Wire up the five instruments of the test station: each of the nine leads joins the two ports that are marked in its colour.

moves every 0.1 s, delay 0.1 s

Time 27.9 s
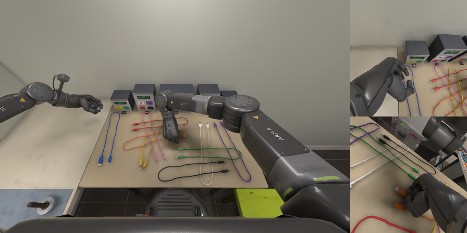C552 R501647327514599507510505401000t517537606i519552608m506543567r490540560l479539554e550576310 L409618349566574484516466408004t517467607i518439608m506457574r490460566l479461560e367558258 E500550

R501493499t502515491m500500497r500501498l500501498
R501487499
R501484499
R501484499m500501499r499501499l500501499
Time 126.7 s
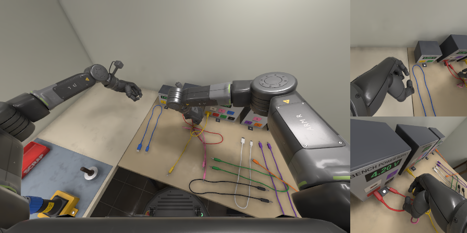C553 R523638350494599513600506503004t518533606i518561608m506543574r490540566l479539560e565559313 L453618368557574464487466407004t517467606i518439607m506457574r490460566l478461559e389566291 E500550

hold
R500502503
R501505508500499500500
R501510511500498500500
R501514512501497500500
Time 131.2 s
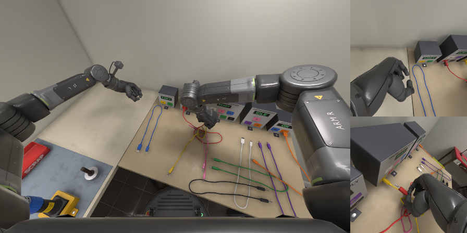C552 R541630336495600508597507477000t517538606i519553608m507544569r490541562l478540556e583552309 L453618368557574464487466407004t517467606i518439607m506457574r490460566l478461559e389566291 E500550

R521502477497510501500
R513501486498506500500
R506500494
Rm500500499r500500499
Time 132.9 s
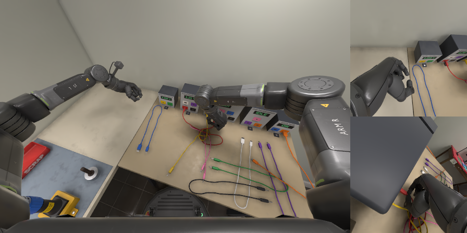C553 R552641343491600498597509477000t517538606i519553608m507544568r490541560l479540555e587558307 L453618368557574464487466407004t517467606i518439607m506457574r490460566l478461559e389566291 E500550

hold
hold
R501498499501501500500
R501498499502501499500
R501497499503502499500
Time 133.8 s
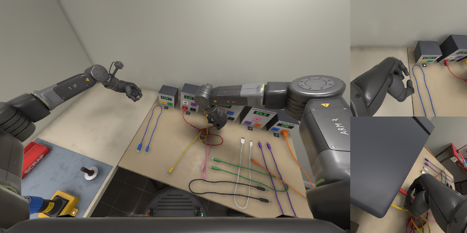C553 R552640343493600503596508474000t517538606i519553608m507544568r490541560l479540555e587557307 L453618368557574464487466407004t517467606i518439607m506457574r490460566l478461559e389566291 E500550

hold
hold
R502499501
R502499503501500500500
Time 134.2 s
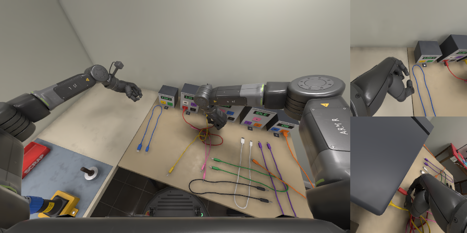C553 R552640343493600503596507474000t517538606i519553608m507544568r490541560l479540555e587557307 L453618368557574464487466407004t517467606i518439607m506457574r490460566l478461559e389566291 E500550

R502499503
R501499502501499500500
R502499503
R502499503
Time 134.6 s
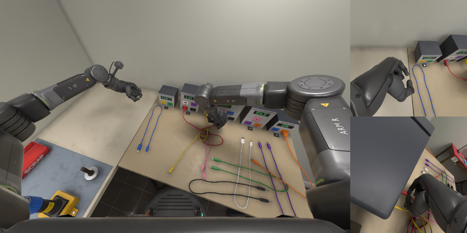C553 R552640345493600504596508474000t517538606i519553608m507544568r490541560l479540555e587557307 L453618368557574464487466407004t517467606i518439607m506457574r490460566l478461559e389566291 E500550

R502499503
R502499503
R502499503
R501499502
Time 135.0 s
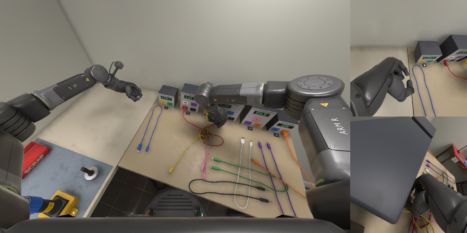C553 R553640346493600504596508474000t517538606i519553608m507544568r490541560l479540555e587557308 L453618368557574464487466407004t517467606i518439607m506457574r490460566l478461559e389566291 E500550

R501499502
Rt501504498
hold
Rt501505497i501495497
Ri501494497
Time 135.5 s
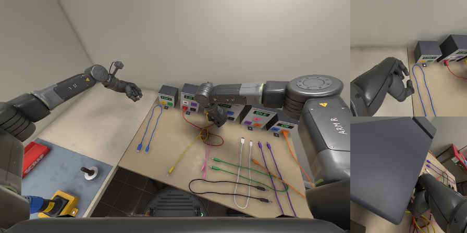C552 R553640347493600504596508474000t517538606i519553608m507544568r490541560l479540555e586557308 L453618368557574464487466407004t517467606i518439607m506457574r490460566l478461559e389566291 E500550

R502499503t501506497i501494496
R503499506t501507497i501493496
R503498507t502508496
R503498507i502492495
R503498508t502509495i502491494m500500499l500500499
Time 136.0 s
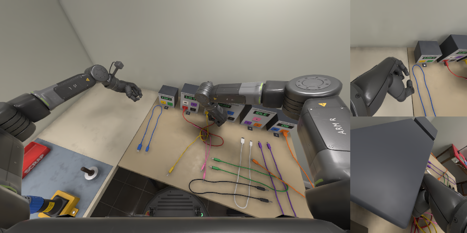C552 R553640349493600504596508475000t516538606i519553608m507544568r490541560l479540555e586558308 L453618369557574465487466407004t517467606i518439607m506457574r490460566l478461559e389566292 E500550

R504499510
R504499511501500500500t502510494i500490493m500500499r500501499
R504498511
Rt503512494i502489493m500501498r500501498l500501499
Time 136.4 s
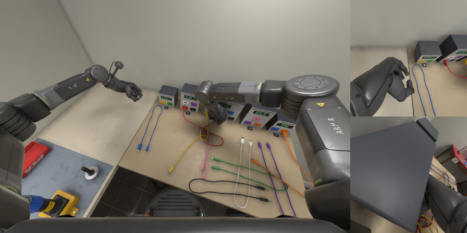C552 R554640350493600504596507474000t516538606i520553608m507544567r490541559l478540554e585558309 L453618369557574465487466407004t517467606i518439607m506457574r490460566l478461559e389566292 E500550

R504499510502500500500
R503500506t503513493i502488492
R502500501
R501499501t504514492i503486491m500500499r500501499l501500499
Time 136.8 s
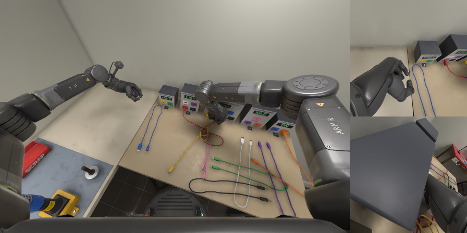C552 R554640351494600505596508474000t515538607i519553608m507545565r490542558l478541553e586558309 L453618369557574465487466407004t517467606i518439607m506457574r490460566l478461559e389566292 E500550

R501499501
hold
hold
R501500499t504513492i503488491 L502499497501497501500
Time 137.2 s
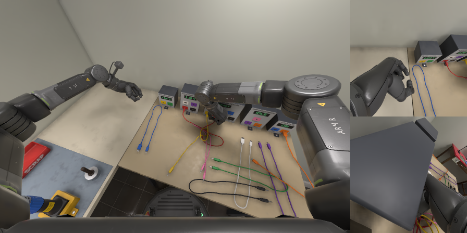C552 R554640350494600505596508474000t516538607i519553609m507545564r490543557l479541552e586558308 L453618369557574464487466407004t517467606i518439607m506457574r490460566l478461559e389566292 E500550

R500500497t503505496i501497496m500500502r500499502l501499502 L503499495501494501500
Rt502496501i499507499m500499507r500498506l501498506 L505498492501489501500
R500498497t501492501i499511500m500497507r500498508l500499504 L506497488501485502500
R500493496t500491501i498511501m499499507 L508497485501482502500
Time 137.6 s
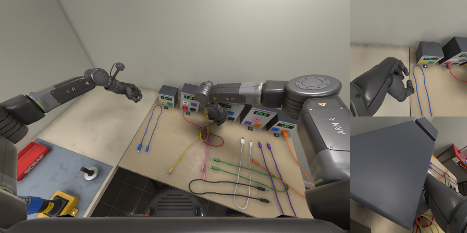C553 R554640349494600505596508474001t518535607i518559607m507543570r490541563l479540556e586557308 L455618366560576474501467406004t517467606i518439607m506457574r490460566l478461559e385564288 E500550

R500488494t500494500i499506500r500499503l500500502 L509497484501481502500
R501479490502496501500t500498500i500501500 L509497484501481502500
R504474486504492501500m500501501r500500501 L509497485501481503500
R508477485508484502500t500501500l500500501 L509498485500480503500
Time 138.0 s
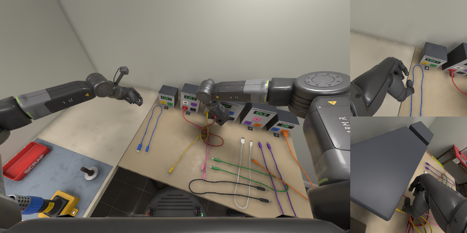C553 R554632346492599508598509480009t517530607i518564608m506543574r490540566l479539558e591552306 L458618360562578492528469409004t517467606i518439607m506457574r490460566l478461559e381561284 E500550

R511486486511478504500l500500501 L509498486500480502500
R512490487513475506500 L509498486500480502500
R513490487513474507500e541489469 L510497486500481503500
R513490488512474508500 L509497486500481503500
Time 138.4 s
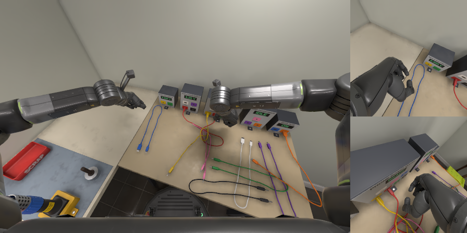C552 R558627341480596521597517517008t517530607i518564608m506544574r490540566l478539559e607547296 L461617355559580510553471421004t517467606i518439607m506457574r490460566l478461559e382561286 E500550

R513491488511474509500 L509498486500481503500
R513491488510474511500 L509499486499480503500
R514490488509474512500 L510498486499480502500
R514489489507474512500 L510498486499481502500
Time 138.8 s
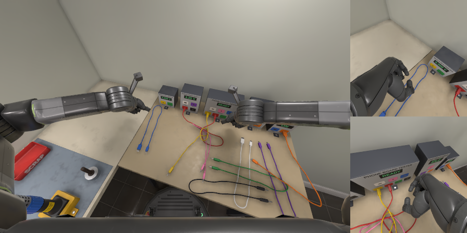C552 R562623337457588522580525554008t517530607i518564608m506544574r490540566l478539559e625548274 L465617351551583525575473439004t517467606i518439607m506457574r490460566l478461559e388564291 E500550

R513490489506475513500 L509499486499481502500
R512491490504477513500 L509499486498481503500
R510492492503480512500 L509498486498481503500
R507494495502485508500 L509498487498481502500e528498519
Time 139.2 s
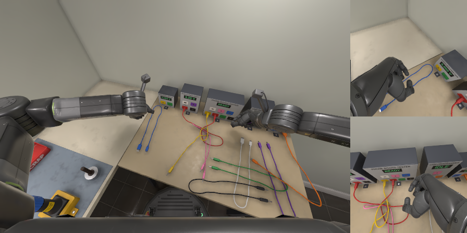C552 R566620333439578511556532576008t517530607i518564608m506544574r490540566l478539559e633550257 L468617346541585535588474459004t517467606i518439607m506457574r490460566l478461559e394565297 E500550

R504495497501491505500 L508499487498480502500e528490519
R501497499501496502500 L508499488498480502500e530485519
L509499487498481502500e528484517
L508499487497481501500e529482515
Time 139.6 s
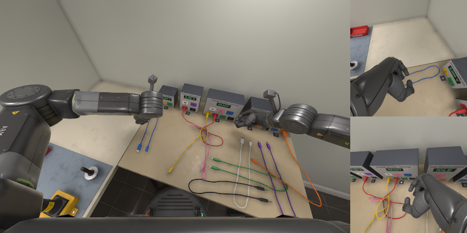C552 R568619331433574506544534583008t517530607i518564608m506544574r490540566l478539559e635551249 L472616340525587543597477490004t517467606i518439607m506457574r490460566l478461559e409561307 E500550

L508499488497481501500e529481513
L508500488497480501500e528482511
R499499499 L509501487497481501500e527483509
L509501487497481501500e528482508
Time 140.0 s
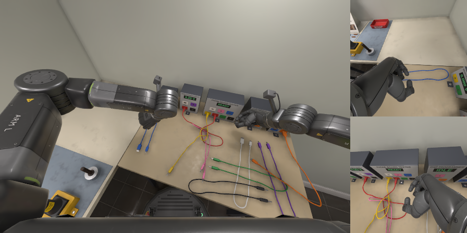C552 R568619332433574506545534583008t517530607i518564608m506544574r490540566l478539559e635551249 L475617335511589545596478518004t517467606i518439607m506457574r490460566l478461559e421554311 E500550

L508501488497481501500e525482506
L508502488497481500500e526484505
L508502489497482500500e520488503
L504501492498488500500
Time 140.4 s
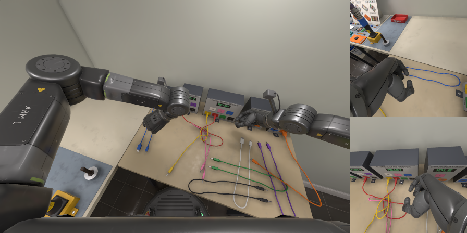C552 R567619331433574506545534583008t517530607i518564608m506544574r490540566l478539559e635551249 L478618330498591542587481544004t517467606i518439607m506457574r490460566l478461559e431547313 E500550

L501499497
hold
hold
hold
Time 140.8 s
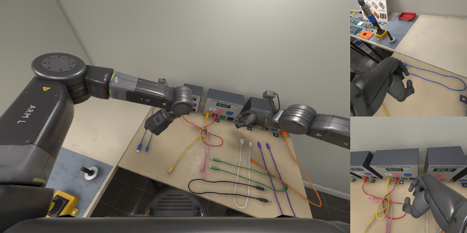C552 R567619331433574506545534583008t517530607i518564608m506544574r490540566l478539559e635551249 L478618330497591542586481548004t517467606i518439607m506457574r490460566l478461559e432547314 E500550

hold
R498499499 L498499500
hold
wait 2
R499498499 L502501494499492499500e509495501
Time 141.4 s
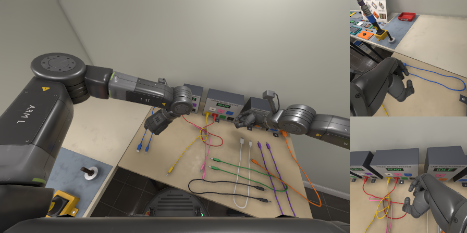C552 R567619331433574506545534583008t517530607i518564608m506544574r490540566l478539559e635551249 L478618330497591542586481548004t517467606i518439607m506457574r490460566l478461559e432547314 E500550

L506503490498484499500e513494501
R499498500e499502500 L508504488498481500500
L508504488497481500500
R499500499499499500500 L508506488497481499500
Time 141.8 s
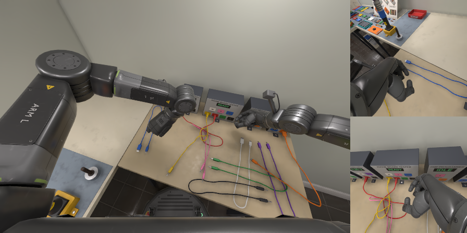C552 R567619332433574506545534583008t517530607i518564608m506544574r490540566l478539559e635551249 L480620326489592538573482565004t517467606i518439607m506457574r490460566l478461559e436548314 E500550

L508505489497481498500
R499499499500500500500 L507506488497481498500
L507506489498481499500
L507506489498481499500
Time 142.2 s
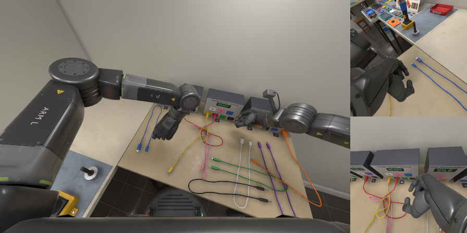C552 R567618331433574505544534583008t517530607i518564608m506544574r490540566l478539559e635551249 L484622321481594529552484584004t517467606i518439607m506457574r490460566l478461559e438552314 E500550

L508506489498481498500
L507506489498481497500
L507507488498481498500
L507507488498481498500
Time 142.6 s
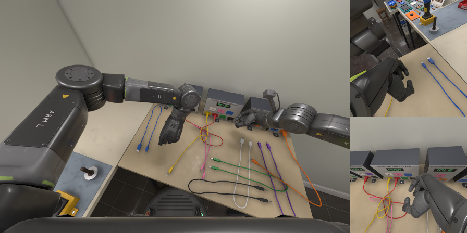C552 R567619331433574505544534583008t517530607i518564608m506544574r490540566l478539559e635551249 L487625316476595521526486595004t517467606i518439607m506457574r490460566l478461559e437556314 E500550

L507506488498481497500
L507506489498481497500
L506506489499481497500e490512498
L506506489499481497500e488513497
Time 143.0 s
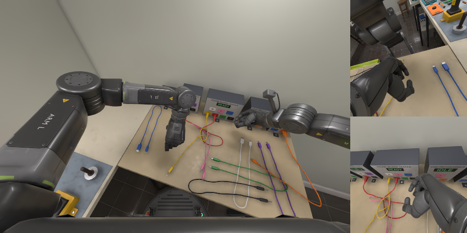C552 R567618331433574505544534583008t517530607i518564608m506544574r490540566l478539559e635551249 L491629311474596511498488599004t517467606i518439607m506457574r490460566l478461559e434561313 E500550

L506506488499481497500
L506506489499481497500
L507507488499481497500
L507506489500480497500
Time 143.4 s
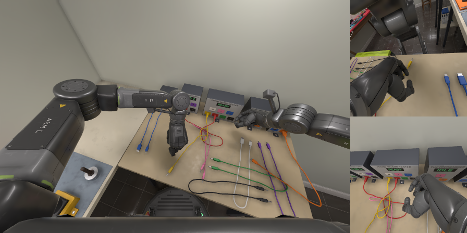C552 R567619331433574505544534583008t517530607i518564608m506544574r490540566l478539559e635551249 L493631307476597504474490596004t517467606i518439607m506457574r490460566l478461559e430564312 E500550

L506506488500480497500
L506506488500481497500
L506507488500481497500
L506507488500481496500
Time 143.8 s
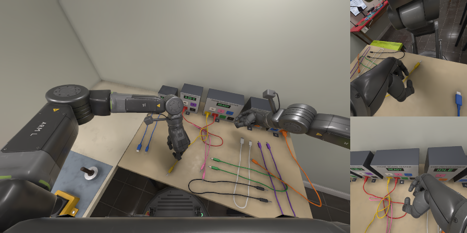C552 R567619331433574505544534583008t517530607i518564608m506544574r490540566l478539559e635551249 L497635302480598496445492583004t517467606i518439607m506457574r490460566l478461559e422568310 E500550

L506506489501481496500
L505505489501483497500
L504504490501486498500
L503503493500489498500
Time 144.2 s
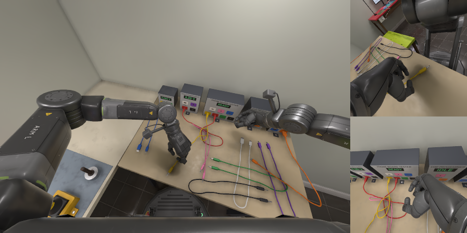C552 R567619331433574505544534583008t517530607i518564608m506544574r490540566l478539559e635551249 L500638297486599493425494566004t517467606i518439607m506457574r490460566l478461559e416570308 E500550

L502502496500493499500
hold
hold
hold
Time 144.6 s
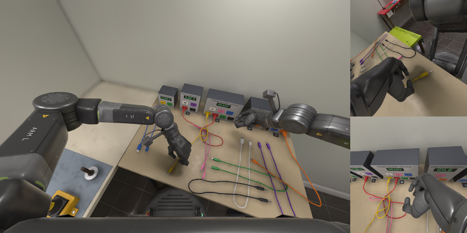C552 R567619331433574505544534583008t517530607i518564608m506544574r490540566l478539559e635551249 L501639296487599492419495559004t517467606i518439607m506457574r490460566l478461559e415570307 E500550

L497502496
L494505493
L491510490
L491513489
